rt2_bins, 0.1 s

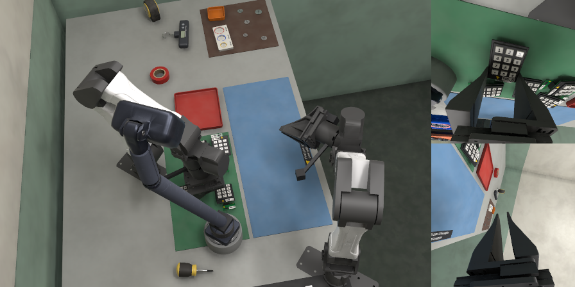R 293 -18 144, 15 97 -17, -33 21 92, 15. L 70 136 27, 14 -14 -98, 75 66 1, 50. Camera -444 -389 1316, 43 36 -83, 54 -84 -8

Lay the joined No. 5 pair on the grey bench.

0 128 128 128 128 128 128 206 128 128 126 128 128 129 119
